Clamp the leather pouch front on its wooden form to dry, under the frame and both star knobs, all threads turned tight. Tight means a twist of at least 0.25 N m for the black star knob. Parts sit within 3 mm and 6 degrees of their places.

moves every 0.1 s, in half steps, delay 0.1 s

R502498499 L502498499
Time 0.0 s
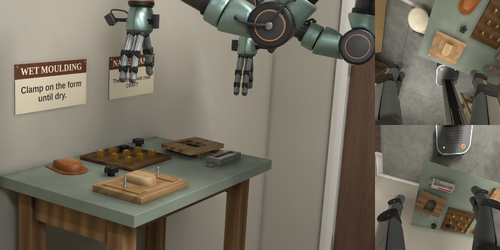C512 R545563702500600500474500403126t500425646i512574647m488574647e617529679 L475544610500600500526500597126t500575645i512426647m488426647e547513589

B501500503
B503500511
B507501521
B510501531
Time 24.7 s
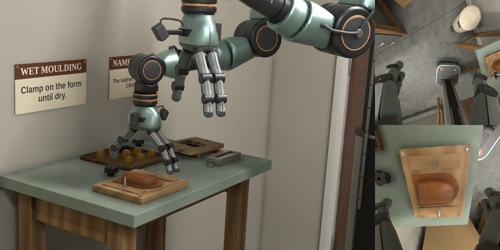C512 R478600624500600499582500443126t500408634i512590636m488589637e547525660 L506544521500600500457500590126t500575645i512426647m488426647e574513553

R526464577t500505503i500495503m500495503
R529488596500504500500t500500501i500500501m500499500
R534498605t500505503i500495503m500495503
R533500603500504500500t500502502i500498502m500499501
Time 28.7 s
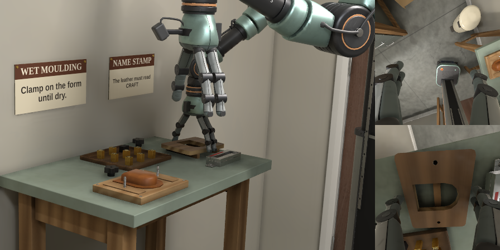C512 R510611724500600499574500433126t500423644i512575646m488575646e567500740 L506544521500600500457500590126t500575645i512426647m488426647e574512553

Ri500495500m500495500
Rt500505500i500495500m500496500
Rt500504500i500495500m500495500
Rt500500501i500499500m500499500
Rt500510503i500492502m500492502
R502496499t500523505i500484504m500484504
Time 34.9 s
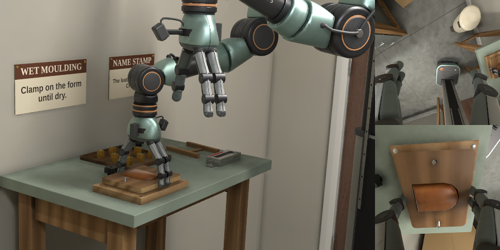C512 R478609623500600500582500443119t500431646i512566647m488566647e545524659 L506544521500600500457500590126t500575645i512426647m488426647e574513553

R503500501t500508502i500494501m500494501
Rt500499500i500501500m500501500
R500498500t500498500i500502500m500502500
Rt500497500i500503500m500503500
Rt500497500i500504500m500504500
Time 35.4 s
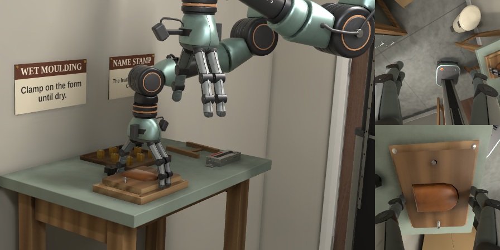C512 R478609623500600500582500443124t500428645i512569646m488569646e545524659 L506544521500600500457500590126t500575645i512426647m488426647e574513553

R503494501t500492497i500508498m500508498
R503478501t500494498i500507498m500507498
R503462501
R504456503
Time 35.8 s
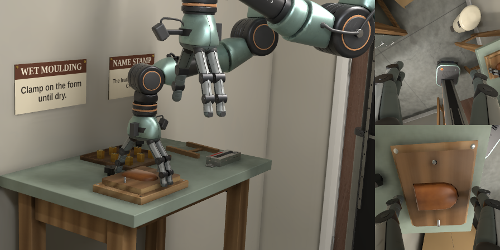C512 R478607623500600500582500443126t500422644i512576645m488576645e545524659 L506544521500600500457500590126t500575645i512426647m488426647e574513553

R503460501
R503476501
hold
hold
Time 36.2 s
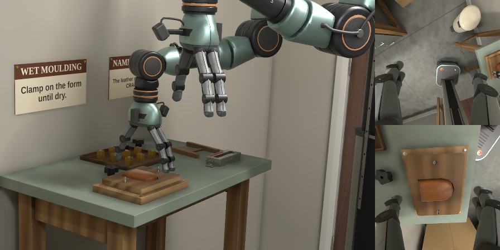C512 R478600623500600499582500443126t500420643i512577644m488577645e548525660 L506544521500600500457500590126t500575645i512426647m488426647e574513553

hold
hold
R501482502t500512502i500494502m500493502
R501464502t500516502i500490502m500489502
R503462501t500513502
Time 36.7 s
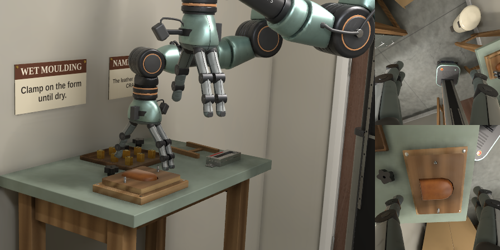C512 R478597623500600500582500443126t500426645i512575645m488574645e548525660 L506544521500600500457500590126t500575645i512426647m488426647e574513553

R503466501t500510500i500487501m500487501
R503478501t500507500i500487500m500488500
Ri500488500m500488500
Rt500504500i500488500m500489500
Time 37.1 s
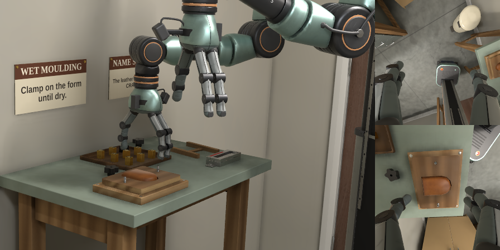C512 R478592623500600500582500443102t500440646i512559647m488559647e549525660 L506544521500600500457500590126t500575645i512426647m488426647e574513553

Rt500504500i500488500m500488500
Rt500506500i500488500m500488500
Rt500508500i500488500m500488500
Rt500509500i500488500m500488500
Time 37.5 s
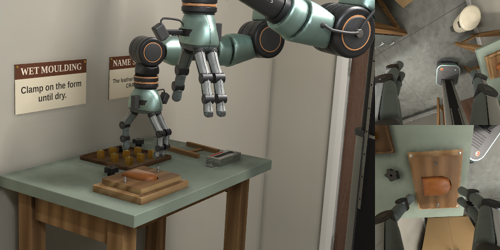C512 R478592623500600500582500443084t500445646i512546646m488546647e549525660 L506544521500600500457500590126t500575645i512426647m488426647e574513553

Rt500509500i500488500m500489500 B503499507
Rt500509500i500495500m500495500 B510498521
Rt500509500i500495500m500495500 B517497533
Rt500509500 B518496533
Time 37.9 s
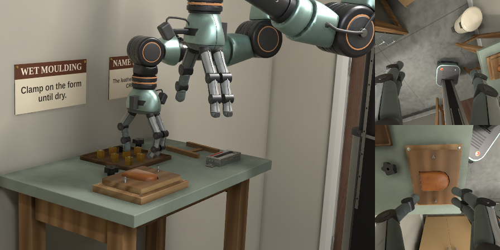C512 R476591618499600499585500447062t500456646i512535647m488535647e546525658 L509544517500600500453500588126t500575645i512426647m488426647e574513551

Rt500500499i500499500m500499500 B511497520
Rt500508499i500492499m500492499
Rt500505500i500499500m500499500
Rt500505500
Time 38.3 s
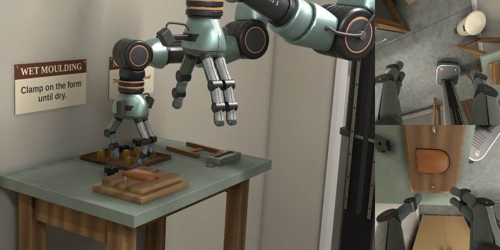C512 R471592609500600500587500451051t500462645i512531646m488531646e540525652 L508545509501600500449500586126t500575645i512426647m488426647e575513548

R506496503t500502500
Rt500501500
hold
hold
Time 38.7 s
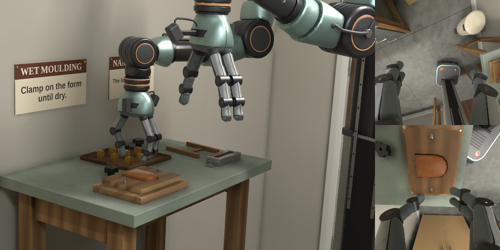C512 R473592610500600500587500451049t500466645i512532646m488532647e540525653 L510544511500600500449500586126t500575645i512426647m488426647e575513548

hold
hold
R504496529500508500500
R501498556500516500500
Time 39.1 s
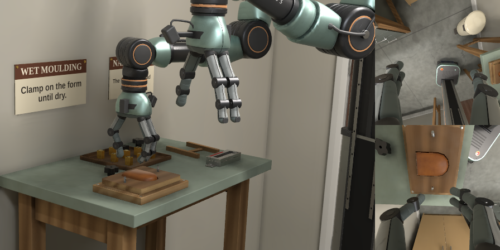C512 R472592610500600500587500451048t500466645i512532646m488532647e540525653 L510544510500600500449500586126t500575645i512426647m488426647e575513548

R500502580500522500500
R497502595500526500500 L498498501
R499500603500530500500
R499500603500530500500
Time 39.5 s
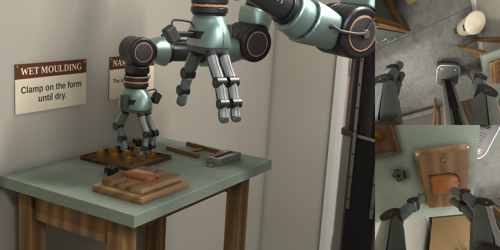C512 R472592628500600500577500436048t500466645i512532646m488532647e541528666 L510544510500600500449500586126t500575645i512426647m488426647e575513548

R501500604500530500500
R500500605500530500500
R499500600500528500500
R499500603500530500500
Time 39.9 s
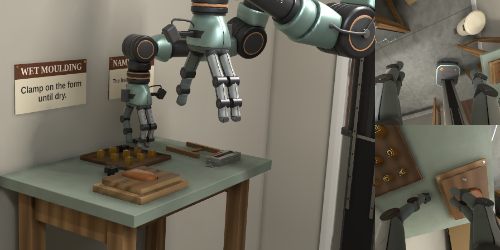C512 R471593652500600500560500420048t500466645i512532646m488532647e541526687 L510544510500600500449500586126t500575645i512426647m488426647e575513548

R499500603500530500500
R499500603500530500500
R500500602500530500500
R500500602500530500500
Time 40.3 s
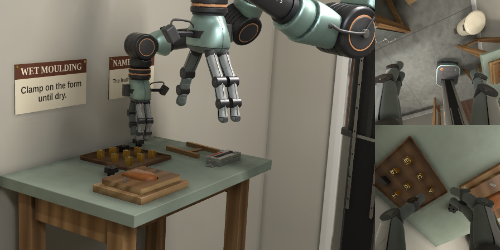C512 R470593674500600500540500408048t500466645i512532646m488532647e539518709 L510544511500600500449500586126t500575645i512426647m488426647e575512548

R500500605500530500500
R500500605500530500500
R500500602500528500500
R500500602500528500500
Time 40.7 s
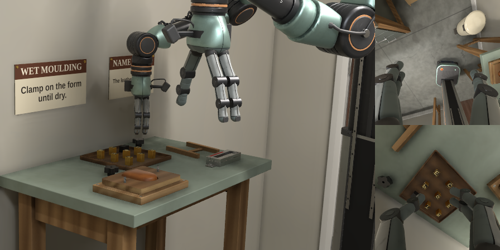C512 R470594697500600500518500402048t500466645i512532646m488532647e537505726 L510544511500600500449500586126t500575645i512426647m488426647e575512548

R501498604501530502500
R500498602501530502500
R499502600500530500500
R500506593500528500500
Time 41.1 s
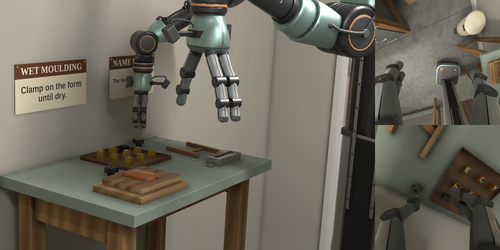C512 R469594720499600500495500400048t500466645i512532646m488532647e535492735 L510544511500600500449500586126t500575645i512426647m488426647e575512548

R500522572500520500500
R502538542501512502500
R503544519
R503540505
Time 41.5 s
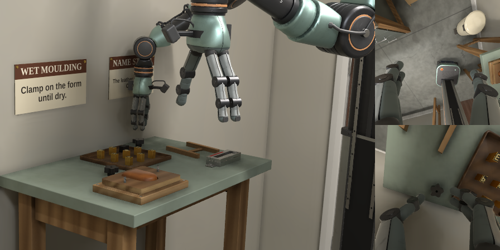C512 R469599733500600500482499402048t500466645i512532647m488532647e534493734 L510544511500600500449500586126t500575645i512426647m488426647e575512548

R504522498502500499500
hold
R504498498
hold
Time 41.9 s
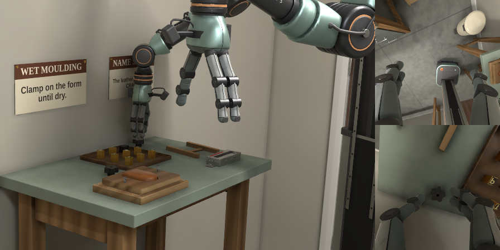C512 R469605734500600500481500402048t500466645i512532647m488532647e533499729 L509544510500600500449500586126t500575645i512426647m488426647e575512548

hold
hold
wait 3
R504496498
hold
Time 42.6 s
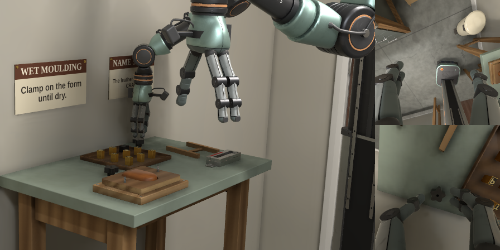C512 R469605734500600500481500402048t500466645i512532646m488532647e533499729 L510544511500600500449500586126t500575645i512426647m488426647e575512548

hold
hold
R497510504t500505500i500495500m500495500
R492524507
R495528503t500505500i500495500m500495500
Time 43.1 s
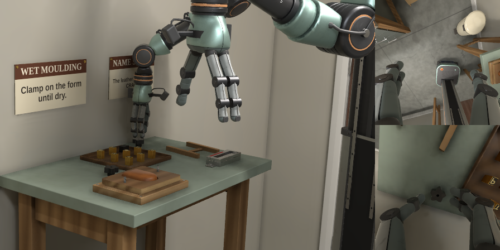C512 R469606734500600500481500402047t500467645i512531647m488531647e533500728 L510544511500600500449500586126t500575645i512426647m488426647e575512548

R500524500t500505500i500495500m500495500
R504514500t500505500i500495500m500495500
Rt500505500i500495500m500495500
Rt500505500i500495500m500495500
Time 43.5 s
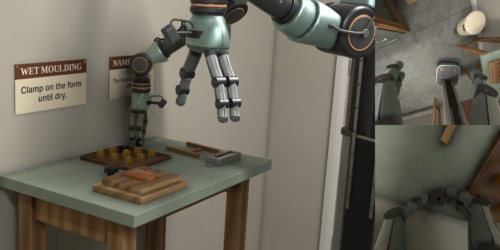C512 R468611735500600500481500402034t500474645i512525646m488525647e531505723 L509544510500600500449500586126t500575645i512426647m488426647e575512548

Rt500505500i500495500m500495500
Rt500505500i500495500m500495500
Rt500505500i500495500m500495500
Rt500501500i500499500m500499500
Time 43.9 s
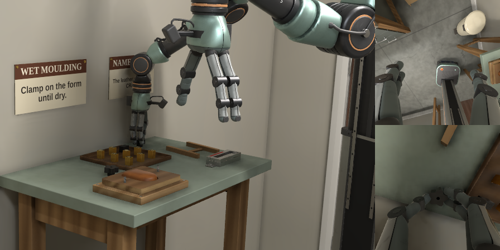C512 R468611735500600500481500402024t500479645i512520647m488520647e531505723 L510544511500600500449500586126t500575645i512426647m488426647e575512548

Rt500510496i500493497m500492497
R502498499t500519491i500486494m500485494
Rt500526487i500480492m500479491
R502496499
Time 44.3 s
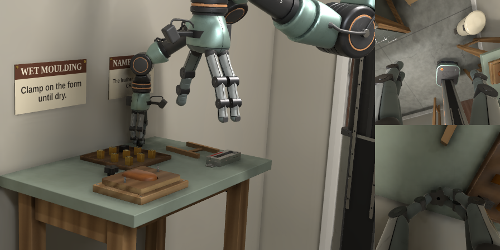C512 R468611735500600500481500402020t500481645i512518646m488518646e531505723 L510544511500600500449500586126t500575645i512426647m488426647e575512548

R502494499t500521490i500483493m500482493
R503490501t500516494i500487495m500486495
R504482500
R503462501
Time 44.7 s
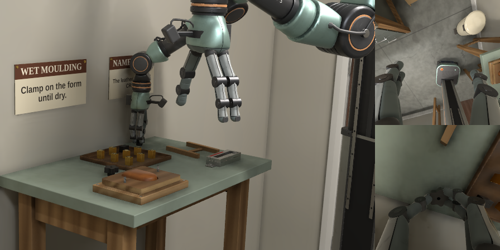C512 R468610735500600500481500402019t500482644i512518646m488518646e531504723 L509544511500600500449500586126t500575645i512426647m488426647e575512548

R502442499
R505430484500496500500
R511430462500490500500
R518456431498480501500t500518493i500486495m500485495
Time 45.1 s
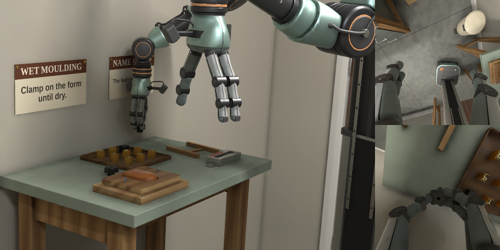C512 R468598732500600501484501401019t500481645i512518646m488518646e533495733 L510544511500600500449500586126t500575645i512426647m488426647e575512548

R521480404498472501500t500520491i500484494m500483494
R523494395499468498500i500485494m500484494
R522496397499468498500t500517493i500487495m500486495
R523498395500468500500
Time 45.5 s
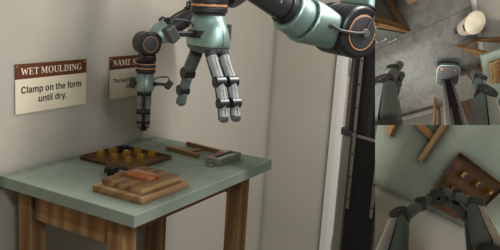C512 R472594712500600500505500400019t500482645i512518646m488518646e536492736 L510544510500600500449500586126t500575645i512426647m488426647e575512548

R523498399500468500500
R524498396498468501500
R522498397498468501500
R522498397500468500500
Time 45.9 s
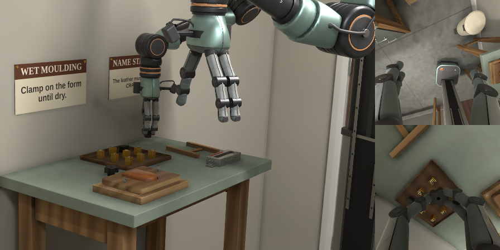C512 R477594689499600500529500404019t500482645i512518646m488518646e541504728 L510544511500600500449500586126t500575645i512426647m488426647e575512548

R523496395500468500500
R523496395500468500500
R523498395500470500500
R523498395500470500500
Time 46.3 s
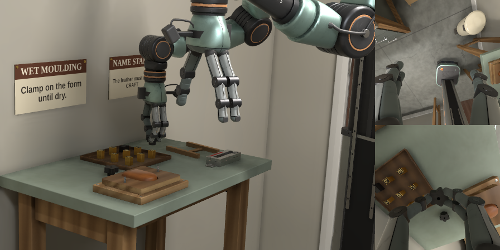C512 R481594667500600500551500414019t500482645i512518646m488518646e547518711 L510544511500600500449500586126t500575645i512426647m488426647e575512548

R524498396500468500500
R523500399500468500500
R520504407500472500500
R514514438500480500500
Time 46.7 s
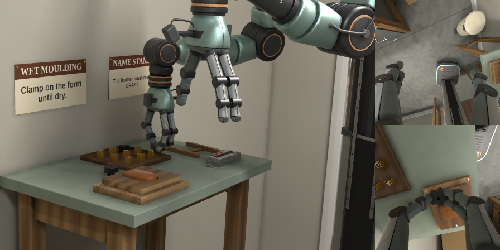C512 R486594644500600500570500428019t500482645i512518646m488518646e553528688 L510544510500600500449500586126t500575645i512426647m488426647e575512548

R510524463498488501500
R505518488
hold
R501498502500500500500
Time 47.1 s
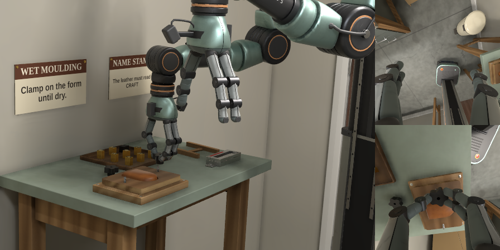C512 R487598637500600500575500434019t500482645i512518646m488518646e556530678 L510544510500600500449500586126t500575645i512426647m488426647e575513548

hold
hold
hold
hold
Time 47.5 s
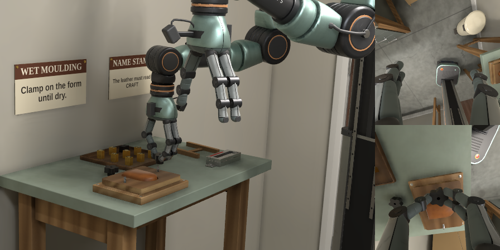C512 R487598637500600500575500434019t500482645i512518646m488518646e556530677 L510544510500600500449500586126t500575645i512426647m488426647e575513548

hold
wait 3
R502500504
hold
hold
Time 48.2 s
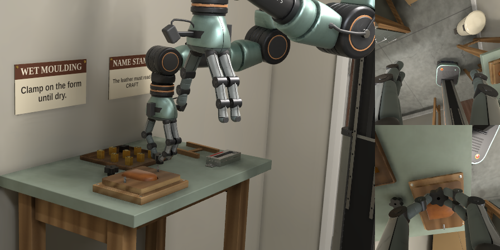C512 R487598637500600500575500434019t500482645i512518646m488518646e556530678 L510544510500600500449500586126t500575645i512426647m488426647e575513548

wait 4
R498502501
R496508502
R496514502
R501518502
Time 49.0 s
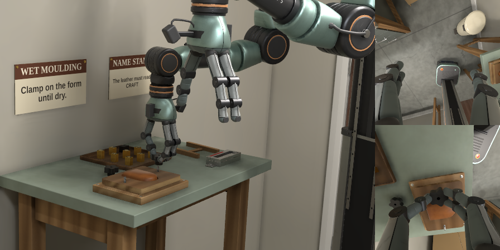C512 R487599637500600500575500434019t500482645i512518646m488518646e555530678 L510544510500600500449500586126t500575645i512426647m488426647e575512548

R503514501
R503510501500506500500t500516494
R503504501500542500500
R504500503500580500500t500519492i500485495m500484494
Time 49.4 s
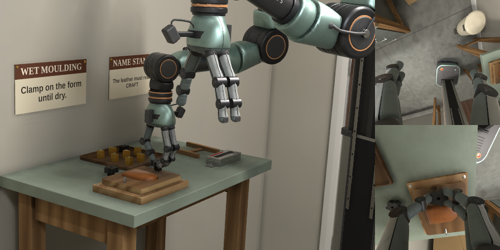C512 R486603637500600500574500433019t500482645i512517646m488518646e554530677 L510544510500600500449500586126t500575645i512426647m488426647e575512548

R504500503500596500500t500522490i500483494m500482493
R504500503500600500500t500524489i500481493m500480492
R504500503500600500500
R504500503500602500500
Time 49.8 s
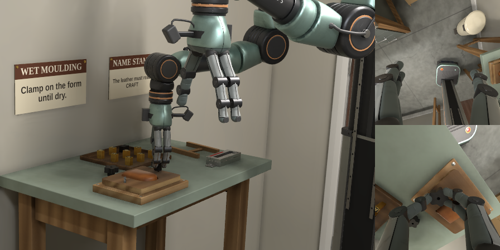C512 R487603637500600500517500401019t500482645i512517646m488518646e555530677 L510544510500600500449500586126t500575645i512426647m488426647e575513548

R504500503500602500500
R504500503500598500500
R504500503502598499500
R504500503502592499500
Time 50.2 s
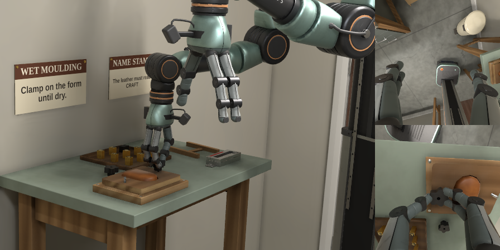C512 R487603637499600500444500417018t500482645i512518646m488518646e555530677 L510544510500600500449500586126t500575645i512426647m488426647e575513548

R502500504500558500500
hold
hold
hold
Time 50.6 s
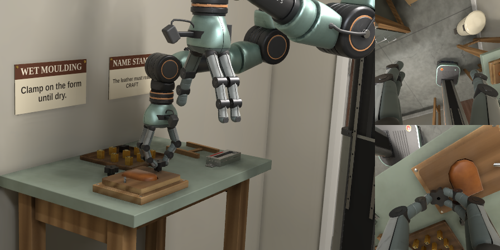C512 R487603637500600500414500449018t500482645i512518646m488518646e555530677 L510544510500600500449500586126t500575645i512426647m488426647e575513548

Rt500512496i500490497m500490497
Rt500499500i500499500m500499500
Rt500498500i500501500m500501500
Rt500498500i500503500m500503500
Rt500497500i500504500m500504500
Rt500492500i500508500m500508500
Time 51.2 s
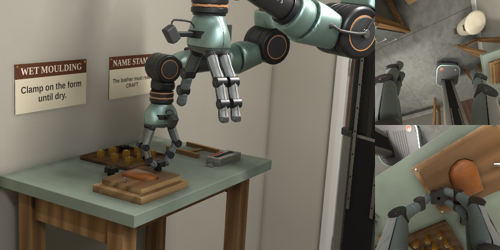C512 R487603637500600500414500449024t500479645i512520646m488520646e555530677 L510544510500600500449500586126t500575645i512426647m488426647e575513548

Rt500484500i500516500m500516500
Rt500480500i500527499m500520500
Rt500476501i500527500m500523501
Rt500473501i500528500m500524500
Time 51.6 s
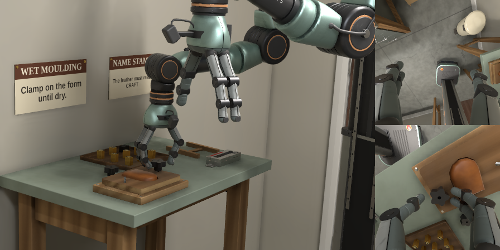C512 R487603638500600501414500449058t500463645i512539646m488537647e555530677 L510544510500600500449500586126t500575645i512426647m488426647e575513548

R502498499t500470500i500527500m500528500
R501498497t500472498i500527497m500531496
R495498496499500503500t500473492i500527491m500531491
R493496495497500504500t500474487i500524489m500525489
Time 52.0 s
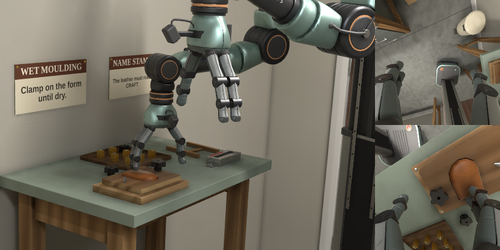C512 R487603637499600500414500449126t500428646i512572646m488570646e555530677 L510544510500600500449500586126t500575645i512426647m488426647e575512548

R493496495497500504500t500475483i500523487m500523487
R491496496497500504500t500481486i500517490m500518489
R493496495497500504500i500512491m500513491
R492496493497500504500t500495495m500508495
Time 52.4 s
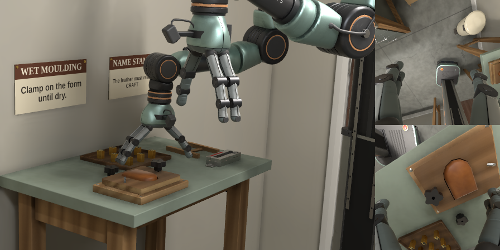C512 R484602636497600499414497449126t500401629i512598632m488597633e554530676 L510544510500600500449500586126t500575645i512426647m488426647e575512548

R492496493498500505500m500504497
R492496493498500505500
R493496495496500505500i500503498
R490496494496500505500
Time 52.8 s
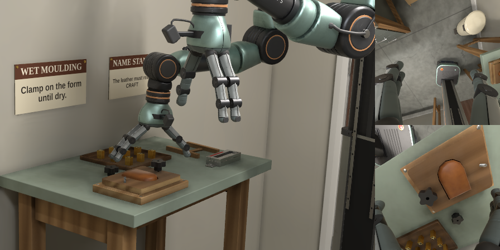C512 R482602634493600497414493449126t500398626i512600630m488602629e554530676 L510544510500600500449500586126t500575645i512426647m488426647e575513548

R487496493497500506500
R479492486494500510500
R462488475488500520500
R453486468486500525500
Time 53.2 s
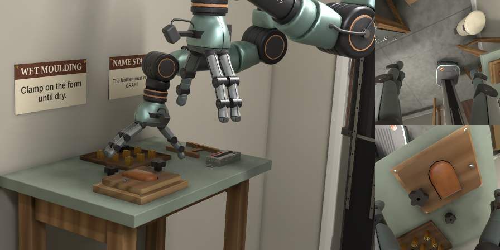C512 R477601631487599492415485449126t500398626i512603628m488602629e553530676 L510544510500600500449500586126t500575645i512426647m488426647e575513548

R466488471490500519500
R480490472492500511500
R487494464
R486496462
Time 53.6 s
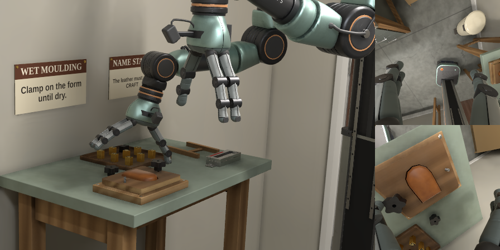C512 R470599625475596486418471451126t500397625i512603628m488602628e553530674 L510544510500600500449500586126t500575645i512426647m488426647e575513548

R472498470
R459498483
R455498506t500501501
R463498529t500502501
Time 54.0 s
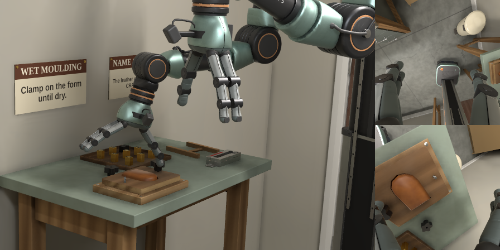C512 R465599618475596485417471452126t500397625i512603628m488602628e548529667 L510544510500600500449500586126t500575645i512426647m488426647e575512548

R480498547
R503500553
R526500548t500497497
R541502530t500494495
